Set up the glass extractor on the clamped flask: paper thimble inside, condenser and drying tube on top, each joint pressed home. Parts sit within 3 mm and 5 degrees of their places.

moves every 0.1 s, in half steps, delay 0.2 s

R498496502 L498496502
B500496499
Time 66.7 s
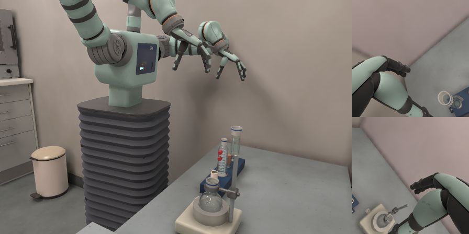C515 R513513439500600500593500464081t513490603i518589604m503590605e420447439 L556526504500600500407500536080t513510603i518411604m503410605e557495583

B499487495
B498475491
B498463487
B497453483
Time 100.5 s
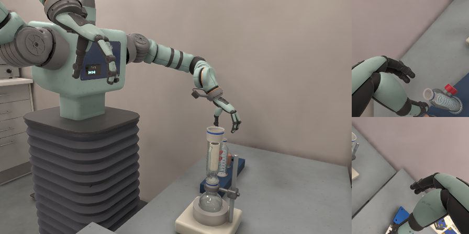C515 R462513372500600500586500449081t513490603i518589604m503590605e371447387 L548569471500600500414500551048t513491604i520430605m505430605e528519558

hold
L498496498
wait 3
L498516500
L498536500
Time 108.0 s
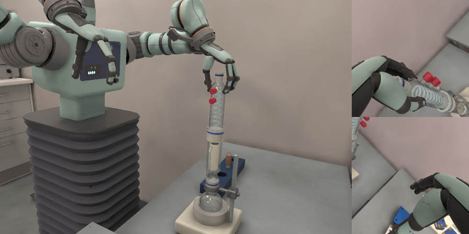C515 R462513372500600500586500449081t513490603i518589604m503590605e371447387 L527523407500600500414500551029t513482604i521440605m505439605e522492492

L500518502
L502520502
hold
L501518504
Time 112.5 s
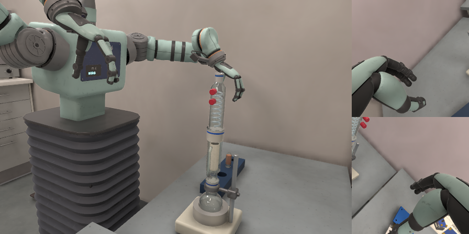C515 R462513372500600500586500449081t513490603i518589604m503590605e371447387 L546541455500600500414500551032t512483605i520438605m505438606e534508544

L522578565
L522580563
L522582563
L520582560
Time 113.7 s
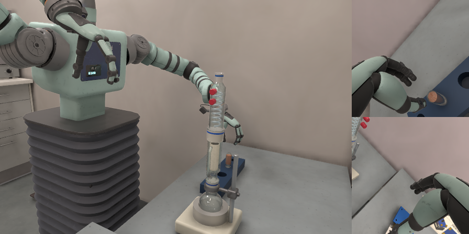C515 R462513372500600500586500449081t513490603i518589604m503590605e371447387 L558589487500600500414500551033t512484605i520437605m505438606e521526570

L498496500
hold
hold
hold
hold
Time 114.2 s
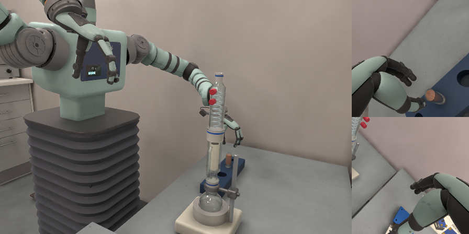C515 R462513372500600500586500449081t513490603i518589604m503590605e371447387 L557589487500600500414500551033t512484605i520437605m505438606e521526570

L500498498
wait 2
L498496500
hold
L498504500
L498516500
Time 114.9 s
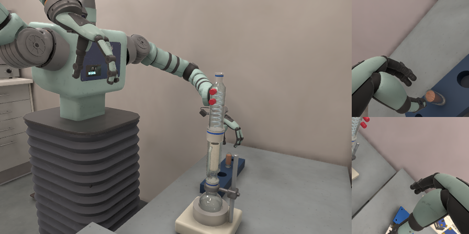C515 R462513372500600500586500449081t513490603i518589604m503590605e371447387 L558589487500600500414500551033t512484605i520437605m505438606e521527569

L498528500
L498540502
L496542501
L498534502
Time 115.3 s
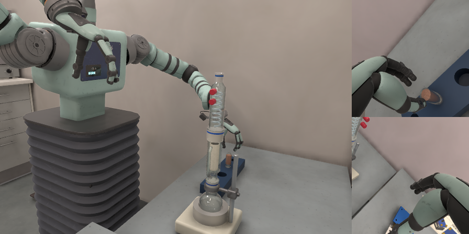C515 R462513372500600500586500449081t513490603i518589604m503590605e371447387 L557597486499600500414500551033t512484605i520437605m505438606e520531568

L498526502
L498516500
L498508500
hold
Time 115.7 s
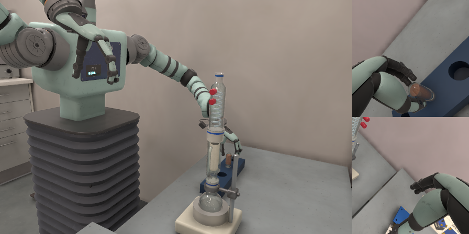C515 R462513372500600500586500449081t513490603i518589604m503590605e371447387 L557603486500600500414500551033t512484605i520437605m505438606e518534567

hold
L498498500t500496500i500502501m500504500
Lt500494500i500504501m500506500
Lt500494500i500505500
Lt500494500i500507500m500506500
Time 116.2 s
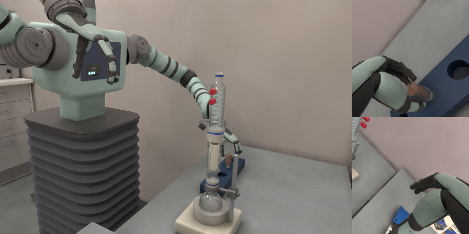C515 R462513372500600500586500449081t513490603i518589604m503590605e371447387 L557603486500600500414500551030t512482605i520438606m505440606e518535567

Lt500495500i500507500m500506500
Lt500500499i500506500m500504500
Lt500501499i500507499m500500499
Lt501490497i500505498m500505497
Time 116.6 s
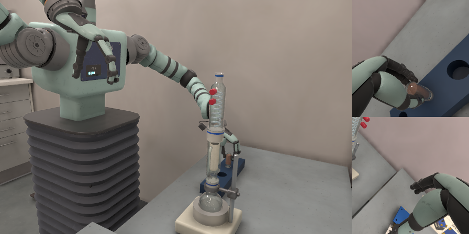C515 R462513372500600500586500449081t513490603i518589604m503590605e371447387 L557603486500600500414500551019t512478605i520446606m505445606e518535567

Lt502479494i499507497m500508496
Lm500509497
Lt502482495
Li498508498
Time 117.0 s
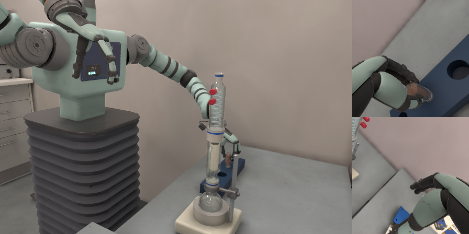C515 R462513372500600500586500449081t513490603i518589604m503590605e371447387 L557603486500600500414500551016t513476604i521447605m505446605e518535567

hold
hold
L500480500
L500460500
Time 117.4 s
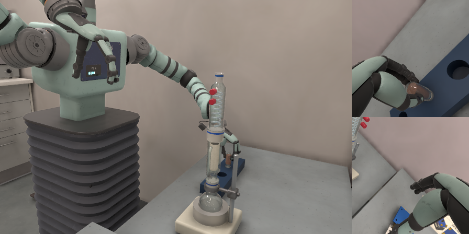C515 R462513372500600500586500449081t513490603i518589604m503590605e371447387 L557603486500600500414500551017t513476604i520447606m506446606e518535567

L498436498e513462508
L495416497
L494402489t502482494i499509497m499510496
L491396479t502480493i498510496m499511495
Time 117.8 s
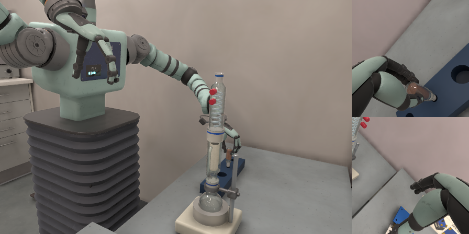C515 R462513372500600500586500449081t513490603i518589604m503590605e371447387 L557593486500600500414500551017t513476604i520447606m506446606e520527569

L487394470t503478492i498511496m499512495
L486396464t503477491
L483398458m500512495
L481400454
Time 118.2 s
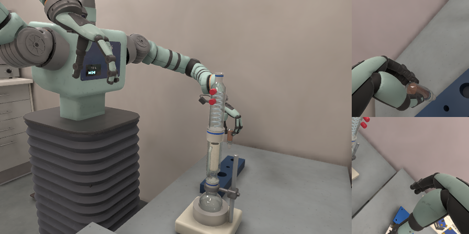C515 R462513372500600500586500449081t513490603i518589604m503590605e371447387 L555568480500600500414500551016t513476604i520448605m505447605e525518566

L480404451
L480406449
L477408445
L477408443
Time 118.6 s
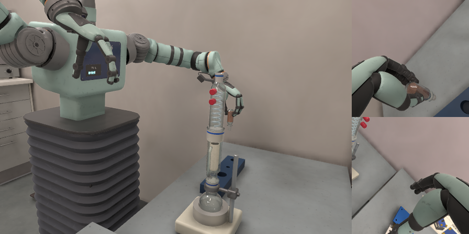C515 R462513372500600500586500449081t513490603i518589604m503590605e371447387 L551547469500600500414500551016t513475604i520447605m505446605e531510556

L476410441
L476412437
L474414435
L474416435
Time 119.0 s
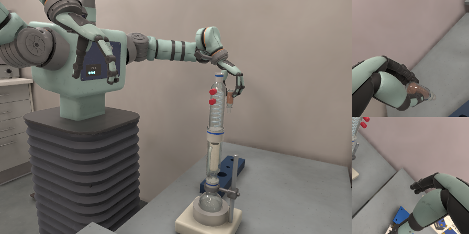C515 R462513372500600500586500449081t513490603i518589604m503590605e371447387 L547531457500600500414500551016t513475604i520447605m505446605e535499541

L473418433t501480494i498510497m500511496
L471420432t501483495i499508498m500510496
L471424430t501484495m500509496
L470424428
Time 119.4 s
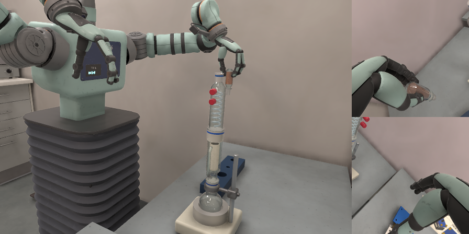C515 R462513372500600500586500449081t513490603i518589604m503590605e371447387 L541513442500600501414499551016t513476604i520447605m506446606e533486523

L470428424t501481494i498509497m499511496
L467434422t502479493i498510497m499512495
L467442422t502477491i497511496m499513494
L470454426
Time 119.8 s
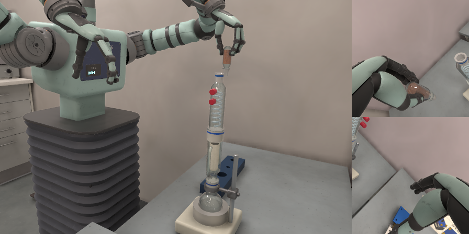C515 R462513372500600500586500449081t513490603i518589604m503590605e371447387 L535497425499600501414499551016t513476604i521447606m506446606e526475505

L474478437i498511496
L480502452
L490516473
L497518492t502480493i498509497m499511495
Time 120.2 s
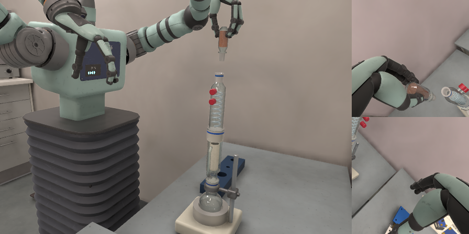C515 R462513371500600500586500449081t513490603i518589604m503590605e371447387 L529490409499600501414499551016t513476604i520448606m505447605e516471491

L500510502t501484495i498507497m499509496
hold
hold
hold
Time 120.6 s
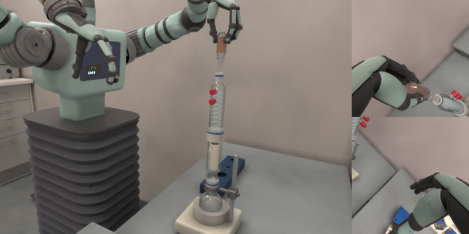C515 R462513372500600500586500449081t513490603i518589604m503590605e371447387 L528494406500600500414500551016t513476604i520447605m505446605e516473490

hold
L499498504
L499498506
hold
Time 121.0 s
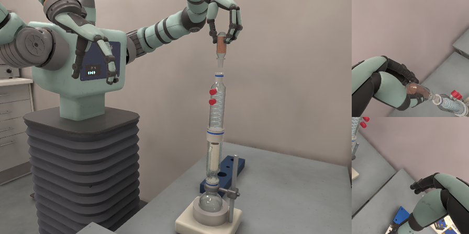C515 R462513371500600500586500449081t513490603i518589604m503590605e371447387 L528494406500600500414500551016t513476604i520447605m504447605e516473490

hold
hold
L499500506
L497506507
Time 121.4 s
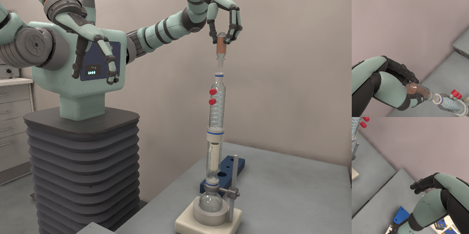C515 R462513372500600500586500449081t513490603i518589604m503590605e371447387 L528494407500600500414500551016t513476604i520447605m504447605e517473490

L497510505
L499514504
L499516504
L499516504
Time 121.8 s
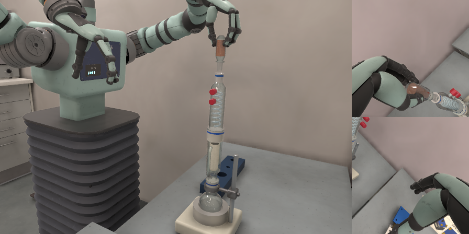C515 R462513372500600500586500449081t513490603i518589604m503590605e371447387 L528497407500600500414500551016t513476604i520447605m504447605e518474490

L498516502
L500516502
L500514502
L498512502
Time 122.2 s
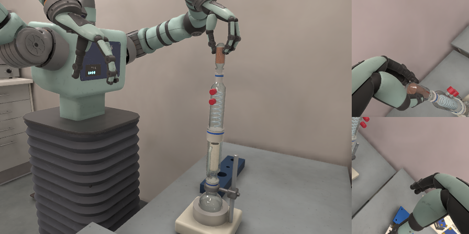C515 R462513372500600500586500449081t513490603i518589604m503590605e371447387 L528501407500600500414500551016t513476604i520447605m504447605e519477491

L499510504e504518497
L499512504t501481494i498509498m501510496e504520499
L500514502t501479493i498510497m500512495e502512498
L500514502t501478492i498512496
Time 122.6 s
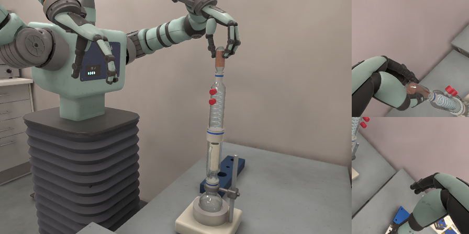C515 R462513372500600500586500449081t513490603i518589604m503590605e371447387 L527502407500600500414500551016t513475604i520447605m505446605e519479491

L501514504
Lt502477491
hold
hold
L501506504
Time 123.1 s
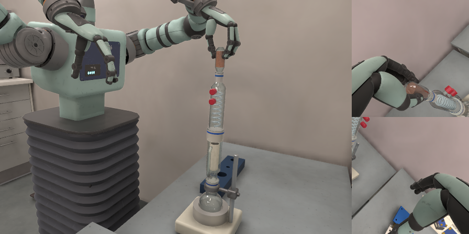C515 R462513372500600500586500449081t513490603i518589604m503590605e371447387 L527502407500600500414500551015t513475604i520447605m504446605e519479491

L501498504
L501494504
L501492504
L499490504
Lt502479493i498510497m500510496
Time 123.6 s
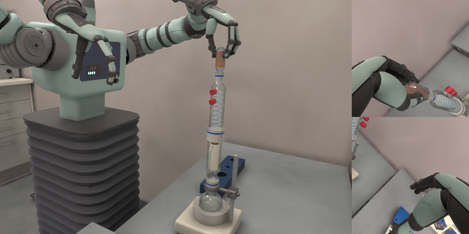C515 R462513371500600500586500449081t513490603i518589604m503590605e371447387 L528502407500600500414500551016t513475604i520447605m504447605e519478490

Lt502477491i498511496m500511495
hold
Lt502482494i499509497m500509496
L499494504t500494499i500503499m500503499
L499496504t500501500i500499500m500499500
Lt500501500i499498500
Lt500501500i499498500m500498500
Lt500502500i500498500m500498500
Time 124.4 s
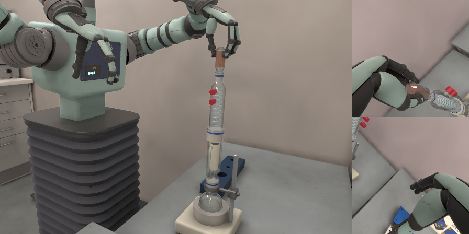C515 R462513372500600500586500449081t513490603i518589604m503590605e371447387 L528502407500600500414500551020t513478605i520445605m504445606e519478491

Lt500505500i500494500m500494500
Lt500506500i500493500m500493500
L499496504t500501500i500498500m501499500
L499484504t500505500i500495500m501496500
